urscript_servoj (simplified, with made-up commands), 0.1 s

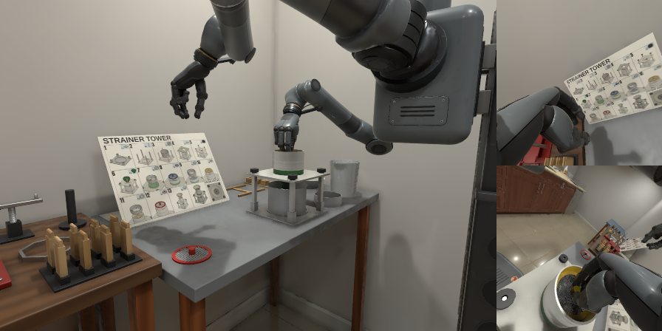R joints 27 38 -21 126 81 -93 -32, 439 -69 209, -1 2 -100, -10 100 2, 3, tips 16 37 123, 25 62 125, 6 51 124, -14 43 56. L joints 99 85 -92 124 69 -71 82, 585 227 335, -2 1 -100, -96 -28 1, 23, tips 17 -27 124, 25 -66 125, 6 -67 124, -13 -40 67. Torso joints 672. Base. Camera -35 775 312, 60 -79 -15, -80 -61 0
right: servoj([0.4630, 0.6606, -0.3699, 2.2050, 1.4109, -1.6286, -0.5599])
right: rq_move(247)
right: set_thumb([0.016, 0.037, 0.123])
right: set_index([0.025, 0.062, 0.125])
right: set_middle([0.006, 0.051, 0.124])
right: set_ring([-0.014, 0.043, 0.056])
left: servoj([1.7290, 1.4749, -1.6113, 2.1670, 1.2041, -1.2426, 1.4332])
left: rq_move(194)
left: set_thumb([0.017, -0.027, 0.124])
left: set_index([0.025, -0.066, 0.125])
left: set_middle([0.006, -0.067, 0.124])
left: set_ring([-0.013, -0.040, 0.067])
set_torso([0.672])
set_base([0.000, 0.000, 0.0000])

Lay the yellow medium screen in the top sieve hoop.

right: rq_move(239)
right: set_thumb([0.016, 0.035, 0.124])
right: set_index([0.025, 0.063, 0.125])
right: set_middle([0.006, 0.054, 0.124])
right: set_ring([-0.013, 0.042, 0.057])
left: set_index([0.025, -0.067, 0.125])
left: set_ring([-0.013, -0.040, 0.066])
set_base([0.000, 0.000, -0.0001])
